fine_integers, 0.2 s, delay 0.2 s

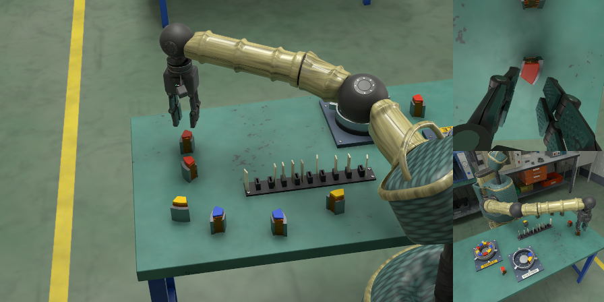R 961 2 101, -1 0 -100, 71 70 0, 35. Base. Camera -492 737 1234, 68 -40 -61, -54 -84 -6
96115,154,10065,-12065,-28930,28,3469,0,0,0

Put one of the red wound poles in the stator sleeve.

95832,36,7148,-12309,-28826,28,3469,-1,0,-1
